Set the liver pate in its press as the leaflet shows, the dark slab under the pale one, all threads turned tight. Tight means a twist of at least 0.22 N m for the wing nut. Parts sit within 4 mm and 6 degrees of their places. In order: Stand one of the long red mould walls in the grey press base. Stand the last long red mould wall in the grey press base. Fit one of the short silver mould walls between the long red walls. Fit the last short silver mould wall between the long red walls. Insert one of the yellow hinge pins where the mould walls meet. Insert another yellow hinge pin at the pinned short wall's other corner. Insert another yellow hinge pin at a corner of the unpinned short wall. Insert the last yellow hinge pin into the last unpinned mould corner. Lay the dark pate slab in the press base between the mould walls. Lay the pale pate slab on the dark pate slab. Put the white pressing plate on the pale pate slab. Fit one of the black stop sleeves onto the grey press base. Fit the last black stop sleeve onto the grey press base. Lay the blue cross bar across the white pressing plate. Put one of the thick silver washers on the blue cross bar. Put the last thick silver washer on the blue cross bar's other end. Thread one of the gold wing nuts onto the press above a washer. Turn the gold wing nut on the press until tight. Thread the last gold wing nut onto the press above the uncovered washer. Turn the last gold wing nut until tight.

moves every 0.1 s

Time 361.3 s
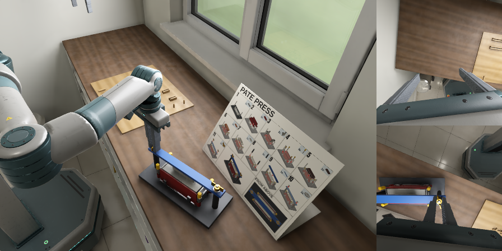C543 R478670404500600500431500573016e429600334 L365629614500600500576500435128e283579598

R501498501501576500500
R501498501501576500500e501503500
R501498501501576500500
R501498501500577500500
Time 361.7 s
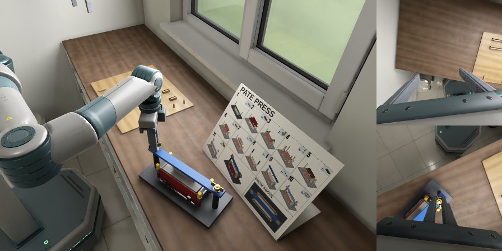C543 R478670404500600500515500599016e429600334 L365629614500600500576500435128e283579598

R501498500500577500500
R501498500500577500500
R501498500500576500500e502501502
R501498500500576500500
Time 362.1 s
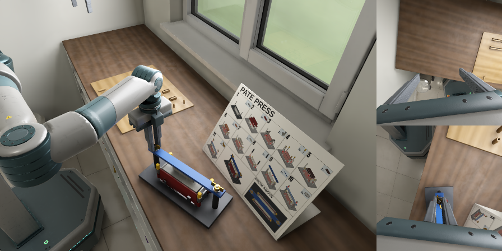C543 R478670405500600501582500557016e429599335 L365629614500600500576500435128e283579598

R500498500500576500500
R500498499500573500500
R500498499500554500500
R500498499500532500500
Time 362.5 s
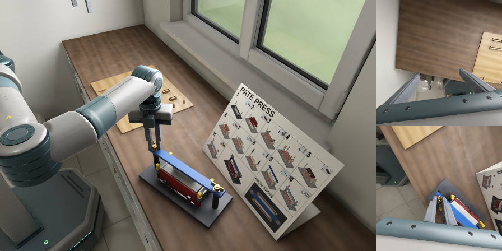C543 R478670405500600501599500486016e429599335 L365629614500600500576500435128e283579598

hold
hold
R499497499500502500500
hold
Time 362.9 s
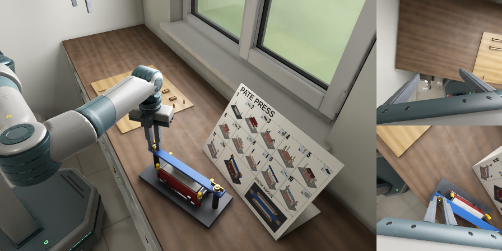C543 R478670405500600501596500473016e429598335 L365629614500600500576500435128e283579598

hold
hold
R499497499500491500537e503504502
R499497499500481500500
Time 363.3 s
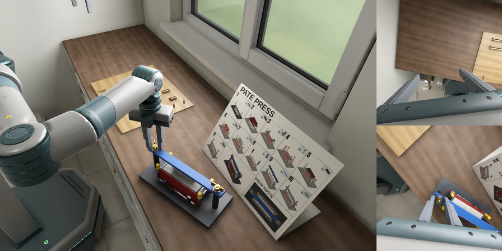C543 R479669404500600501597500476046e429598334 L365629614500600500576500435128e283579598

R499498500500462500500
R499500500500445500500
R499500500500433499500e501503500
R499499500500427499500
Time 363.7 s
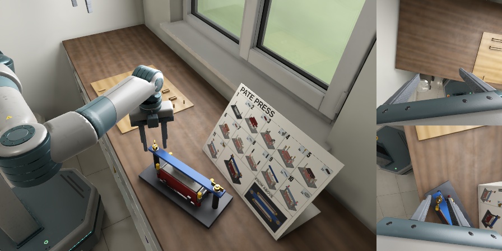C543 R479670404500600501595500531053e429599334 L365629614500600500576500435128e283579598

R498498500500425499500
R498498500500424499500
R498499500500424499500e503503503
R499499500500424499500
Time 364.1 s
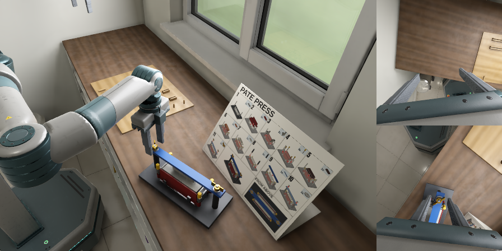C543 R478669404500600501544499590053e429599334 L365629614500600500576500435128e283579598

R499499500500424499500
R499498500500424499500
R499498500500424499500e502503501
R499498500500424499500
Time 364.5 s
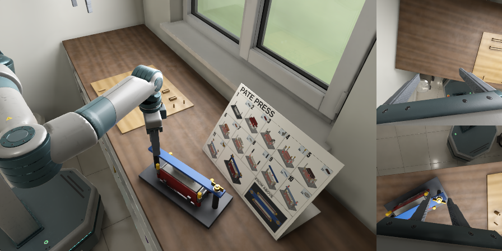C543 R479669404500600501465499594053e429600334 L365629614500600500576500435128e283579598

R499499500500424499500
R498499500500424500500
R498499500499424500500e503501502
R498499500500424499500
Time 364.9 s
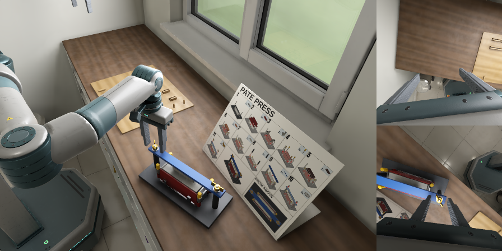C543 R479669405500600501413500549053e429600334 L365629614500600500576500435128e283579598

R499499500500424499500e502505501
R499499499500424499500
R499499499500424499500
R499499500500424499500
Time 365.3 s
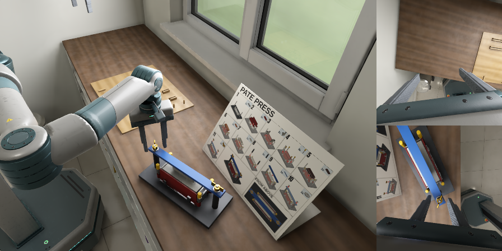C543 R479670404500600501408501461053e429601334 L365629614500600500576500435128e283579598

R498499500500424500500
R498498500499424500500e504503503
R499498500499424499500
R499498500500424499500
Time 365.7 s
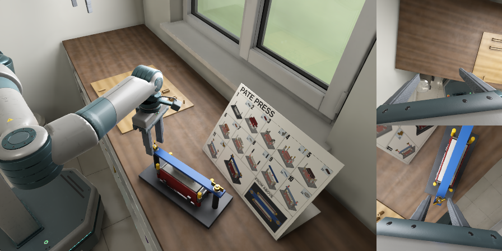C543 R479669404500600501464501407053e429601334 L365629614500600500576500435128e283579598

R499499500500424499500
R499499500500424500500e502501501
R499499500500424499500
R499499500500427499500
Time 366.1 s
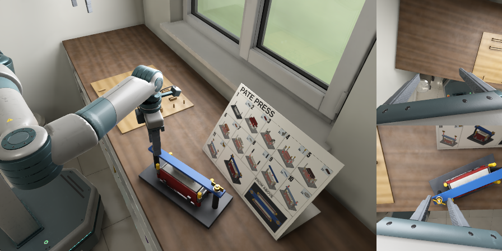C543 R479669404500600501543501410053e429601334 L365629614500600500576500435128e283579598

R499498500500446499500
hold
R498498500
hold
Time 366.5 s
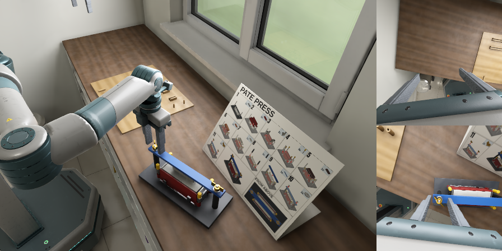C543 R479669405500600501572500431053e429600334 L365629614500600500576500435128e283579598

hold
hold
R499499500500501500460
R499500500500503500460e503504502
R499500500500508500460e503504502
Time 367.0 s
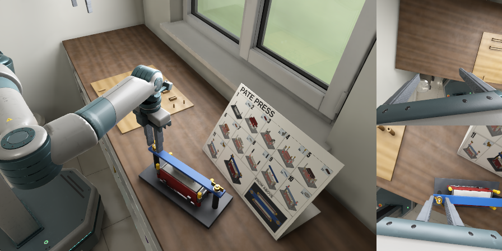C543 R479669405500600502572501431022e429601334 L365629614500600500576500435128e283579598

R499500496499517500478
R498500499500535501500
R498500499500553501500
R498500499500566501500e501501500
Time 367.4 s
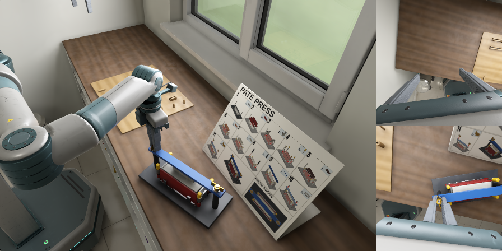C543 R479669405501600501550500413016e429601334 L365629614500600500576500435128e283579598

R497500500500573501500
R497500500500575501500
R497499500501576501500
R497499501501577501500e502500502
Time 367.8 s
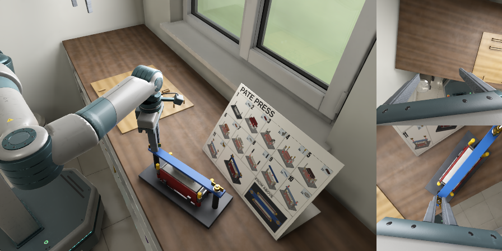C543 R479669404501600500485500401016e429600334 L365629614500600500576500435128e283579598

R497499501501577501500
R497499501501577501500
R498499502501577501500e502501501
R498499502501577500500
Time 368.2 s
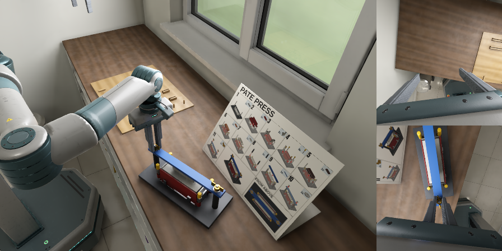C543 R479670404500600500412500452016e429600334 L365629614500600500576500435128e283579598

R498499502501577500500
R499499503501577500500e501501500
R499499503501577500500
R500499503501577500500
